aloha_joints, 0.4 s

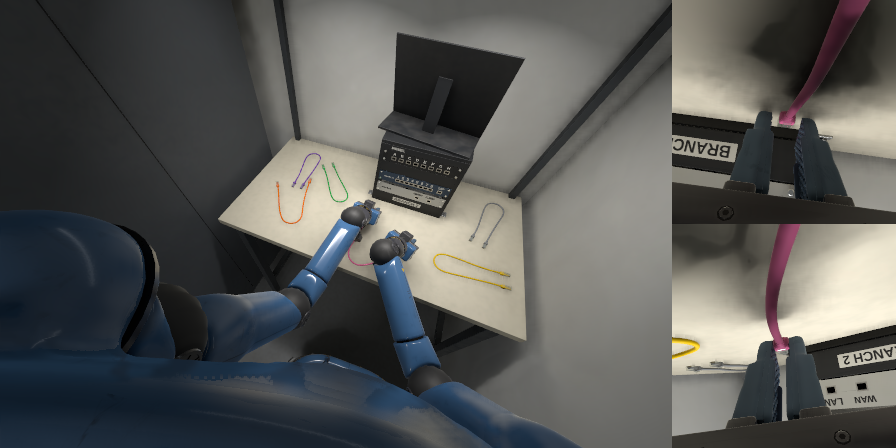R joints -31 10 93 -44 -75 59, 595 -83 40, 70 -37 -62, 47 88 0, 11. L joints -13 19 78 1 -45 -2, 709 71 20, 76 -19 -62, 24 97 1, 22. Torso joints 665. Base. Camera 100 23 742, 56 19 -81, 32 -95 0
[-0.221, 0.324, 1.365, 0.024, -0.782, -0.037, 0.23, -0.540, 0.179, 1.629, -0.771, -1.316, 1.033, 0.12, 0.665, 0.000, 0.000, 0.000]

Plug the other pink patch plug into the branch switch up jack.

[-0.219, 0.322, 1.364, 0.033, -0.775, -0.039, 0.12, -0.539, 0.179, 1.630, -0.771, -1.316, 1.033, 0.06, 0.665, 0.000, 0.000, 0.000]
